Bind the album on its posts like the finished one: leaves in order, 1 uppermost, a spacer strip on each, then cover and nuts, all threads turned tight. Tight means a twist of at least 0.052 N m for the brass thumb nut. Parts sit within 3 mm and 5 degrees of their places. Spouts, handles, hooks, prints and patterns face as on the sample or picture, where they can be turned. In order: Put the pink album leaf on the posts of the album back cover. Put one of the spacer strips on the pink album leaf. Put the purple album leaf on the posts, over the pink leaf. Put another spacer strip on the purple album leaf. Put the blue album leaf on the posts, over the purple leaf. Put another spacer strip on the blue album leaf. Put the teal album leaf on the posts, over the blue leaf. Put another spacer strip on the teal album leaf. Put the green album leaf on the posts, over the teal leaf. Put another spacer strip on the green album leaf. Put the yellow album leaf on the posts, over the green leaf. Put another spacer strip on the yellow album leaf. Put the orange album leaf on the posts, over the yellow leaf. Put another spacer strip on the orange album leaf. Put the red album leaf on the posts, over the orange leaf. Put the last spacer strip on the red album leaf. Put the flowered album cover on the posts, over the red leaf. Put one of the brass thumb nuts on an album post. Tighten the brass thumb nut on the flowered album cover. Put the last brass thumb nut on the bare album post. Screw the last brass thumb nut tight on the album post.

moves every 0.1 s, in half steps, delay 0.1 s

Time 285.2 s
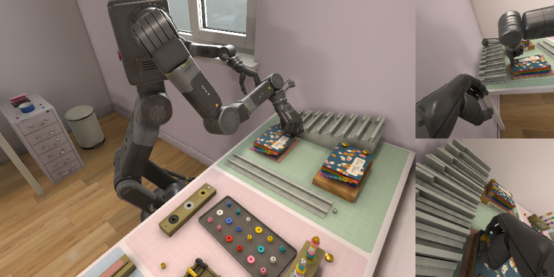C537 R579651449503600496556495417006t517532606i518562608m507545562r490542556l478542551e506608417 L546632514505593463407518532031t515476624i521430625m504431625r488430622l472428609e454591580

R500498500500500500500t500501500i500499500r500501500
R500498500500464500500t500499500i500501500r500499500
R500498498500420500500t500498500i500501500r500499500
R499500496500390500500t500497500i500502499e482490369
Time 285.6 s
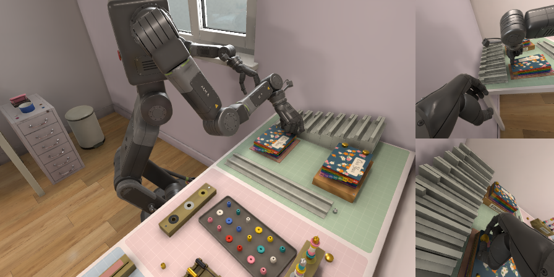C537 R579650449503600496568495427008t517531607i518563608m507545562r490542556l478542551e506608415 L546632514505593462407518532031t515476624i521430625m504431625r488430622l472428609e454591580

R499500496500378500500t500497500i500502500
R500500498500374500500t499496500i499504500m500499503r500499502l500499501
R500498500502374500500t500497500m500499507r500499506l501497503e516434372
R500496500502382500500m500498507l500498505
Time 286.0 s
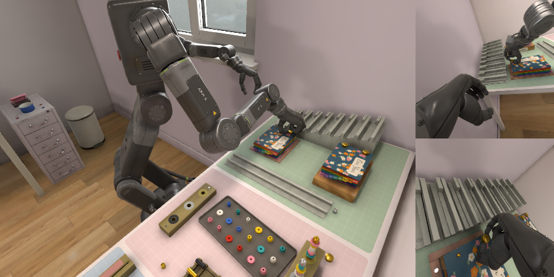C537 R579651449505600498600495502013t517527606i518567608m507544564r490541557l478541552e504604389 L545632514505593463407518532031t515476624i521430625m504431625r488430622l472428609e454591580

R500496500504392501500m500500506l500499503
R502498500504404501500m500500505r500500502l500500502
R502496499504418501500r500500502l501500502
R502496499502428500500
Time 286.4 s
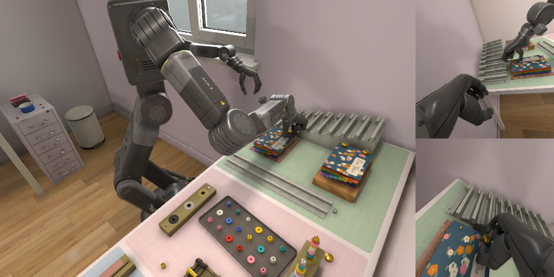C537 R579651449504600503574495568014t517525606i517567608m507543572r490541563l478539556e511589372 L546632514505593463407518532031t515476624i521430625m504431625r488430622l472428609e454591580

R504496499502432500500m500500501r500500502l500500502
R504496499500430500500r500500502l500500502
R501496502502428500500
R497496503502426500500r500500501l500500502
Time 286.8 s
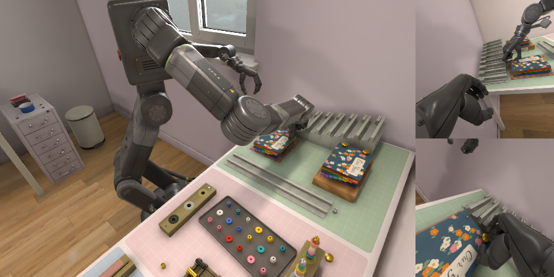C537 R580651449502600504534496594015t517525606i517568608m507543574r490541565l479539558e519580372 L546632514505593463407518532031t515476624i521430625m504431625r488430622l472428609e454591580

R497496503502420499500
R497496503500402498500
R497498503500388500500t500504500i500496500
R499496504500384500500t500505500i500495500
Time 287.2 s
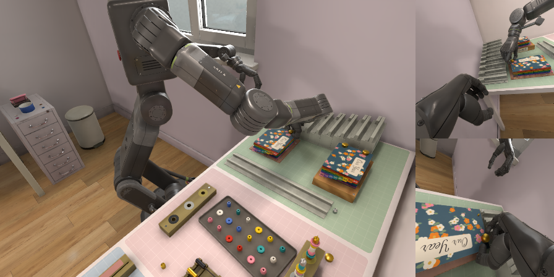C537 R580651450499600505474495596015t517525606i517568608m507543574r490541566l478539560e526581383 L546632514505593463407518532031t515476624i521430625m504431625r488430622l472428609e454591580

R497496503500402500500i500495500
R498496501498440500500t500503500i500496500
R496496499t500501500
R497498497498496500500t500499499i500498499l501500499
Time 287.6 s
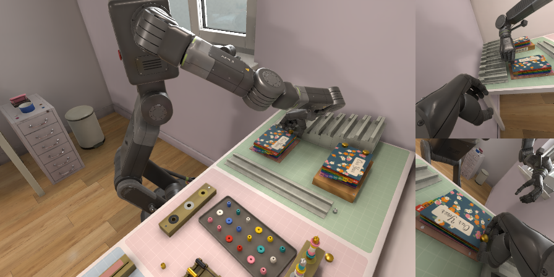C537 R580651450496600504427494568008t517530607i518562608m507543574r490541566l478539560e536577407 L546632514505593463407518532031t515476624i521430625m504431625r488430622l472428609e454591580

Rt500502498i501496498m500500498r500500498l501500497
Rt500504497i501495497m500500497r500500497
Rm500500497l501500497
R498498500500524500500t501505498i501493497m500500497r500500497l501500497
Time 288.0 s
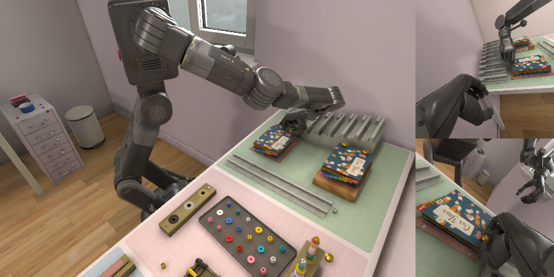C537 R579651450496600504427494568006t517531606i518561607m507543571r490540563l479539557e536577408 L546632514505593463407518532031t515476624i521430625m504431625r488430622l472428609e454591580

R498498500500556500500m500500497r500500497e475516419
R499498496500582500500m500500497l500500498
R497496495500594500500m500500497r499500497l500500498
R499498496500600498500
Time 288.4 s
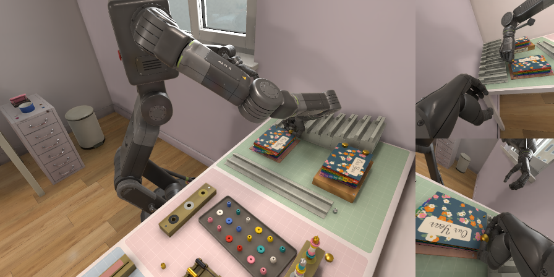C537 R580651450498600504459495591006t518531606i518561608m507543568r491540560l479539554e532580395 L546632514505593463407518532031t515476624i521430625m504431625r488430622l472428609e454591580

R499498498500600498500m500500497r500501497l500501498
R499498498500594498500e458490423
R496498499502582499500
R496498499502574499500m500501498r499501499l500501499e473496462
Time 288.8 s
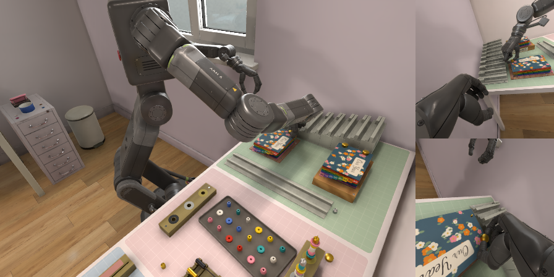C537 R580651449501600504523496597005t518532606i518561608m507543565r490541557l479540552e522581376 L546632514505593463407518532031t515476624i521430625m504431625r488430622l472428609e454591580

R496498501502568500500
R496498501500566500500
R496498501500568498500m500501499r500501499l500501499
R495498503500578498500
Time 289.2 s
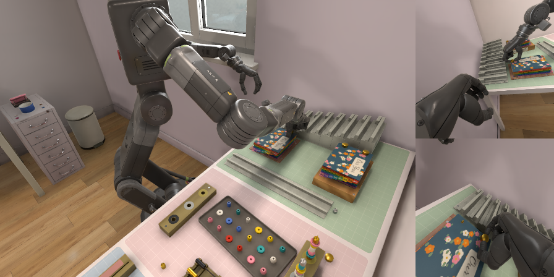C537 R580651449503600504565495576006t518532606i518561608m507544563r490542557l478541551e517581370 L546632514505593463407518532031t515476624i521430625m504431625r488430622l472428609e454591580

R495498503500590498500
R496498501498598500500
R498498501498602500500
R497498503499602498500
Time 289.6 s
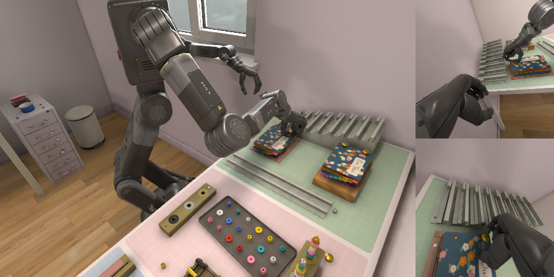C537 R579651449504600501597495524006t518532606i518561608m507545562r490542556l478542551e508594376 L546632514505593463407518532031t515476624i521430625m504431625r488430622l472428609e454591580

R497496503499602498500
R498496501498600500500
R497496503498600500500e510528616
R497498503498598500500
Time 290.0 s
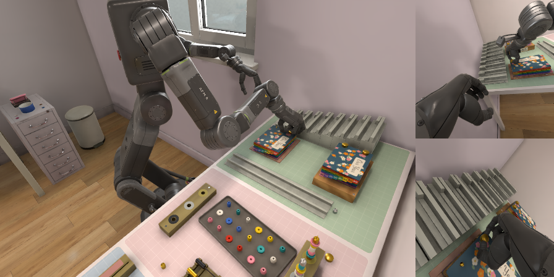C537 R579651449505600498590495457006t518532606i518561608m507545562r490542556l478542551e504605395 L546632514505593463407518532031t515476624i521430625m504431625r488430622l472428609e454591580

R497498503498588500500
R497498503498562501500
R498496501
hold
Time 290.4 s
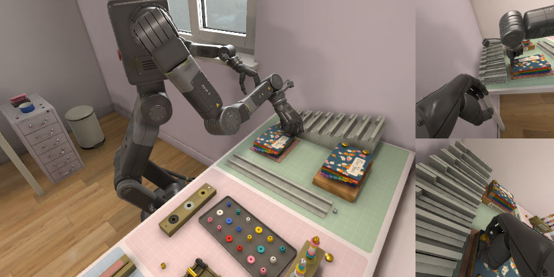C537 R579651449503600495557494418006t518532606i518562608m507545562r490542556l478542551e507607415 L546632514505593463407518532031t515476624i521430625m504431625r488430622l472428609e454591580

R498496500500500500500
hold
hold
hold
hold
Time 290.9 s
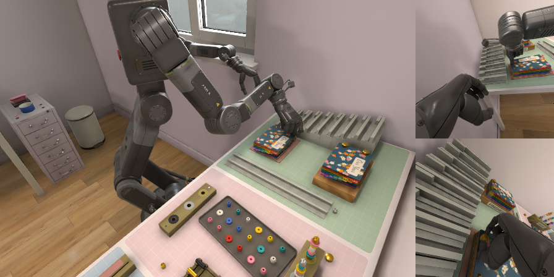C537 R579651449503600495556494418006t518532606i518561608m507545562r490542556l478542551e507607416 L546632514505593463407518532031t515476624i521430625m504431625r488430622l472428609e454591580

R500496502
hold
hold
R500498500
Rt499504498r500501500
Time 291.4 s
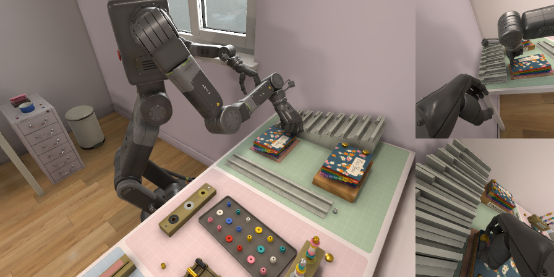C537 R579650449503600495556494418006t518532606i518561608m507545562r490542556l478542551e507607416 L546632514505593463407518532031t515476624i521430625m504431625r488430622l472428609e454591580

R498498500500502500500t500502499i501495498
R498498500500506500500t500501500i500499500r500499500
R498498500500492500500t500499500i500501500r500499500
R500498498500450500500t501498500i500501500e492502440
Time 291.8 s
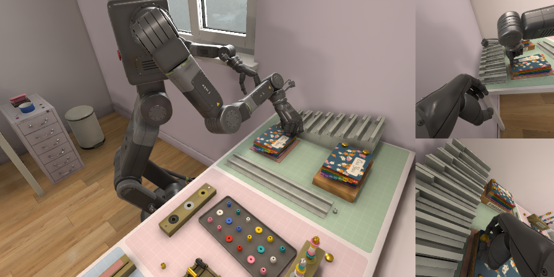C537 R579651449503600495555494417007t518531607i518562608m507545562r490543556l478542551e507607417 L546632514505593463407518532031t515476624i521430625m504431625r488430622l472428609e454591580

R501498496500410500500t500497499i500501499
R499498496500386500500i500502499
R499498496502376500500t499496500i499505500m500499503r500499502l500499502e492464360
R499500498502372500500m500498507r500499503l501498505
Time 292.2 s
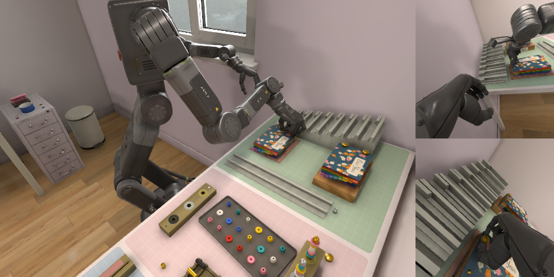C537 R579650449505600497589494454011t518528606i518564608m507545562r490542556l478542550e505606400 L546632514505593463407518532031t515476624i521430625m504431625r488430622l472428609e454591580

R499500498502374500500i500502500m500499508r500499507l500499504
R498498500502384500500m500499507r500499506l500499502
R502496500502394500500m499500505l501498503e544416431
R502496500502408500500r500500502
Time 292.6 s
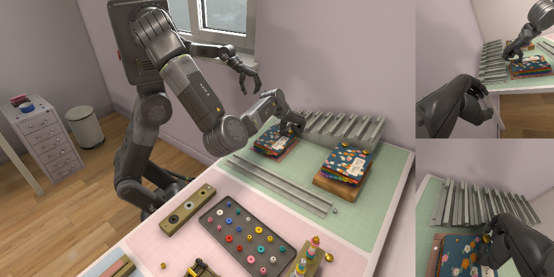C537 R579651449505600501593495537015t517525606i517568608m507543571r490540562l478540555e508594376 L546632514505593463407518532031t515476624i521430625m504431625r488430622l472428609e454591580

R503496497502424500500r500500502l501499503
R502498499502432500500m500500501r500500502
R502498499502434500500
R502496500502432500500l500501501
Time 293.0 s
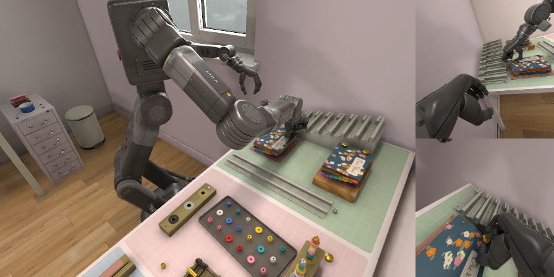C537 R579651449503600503558496582015t517525606i517567608m506543574r490540565l479538558e517581371 L546632514505593463407518532031t515476624i521430625m504431625r488430622l472428609e454591580

R500496502502430500500
R499496504502428500500l500501501
R497498503500418500500
R499496504500402498500
